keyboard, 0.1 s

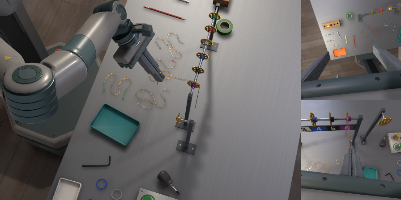R 0 1115 546, 49 83 -28, -50 0 -87, 1. L 117 831 929, 0 100 0, -36 0 -93, 128. Camera 2207, -2 92 39, 100 2 0

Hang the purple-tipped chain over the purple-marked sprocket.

R> d9 f18 s3 x1
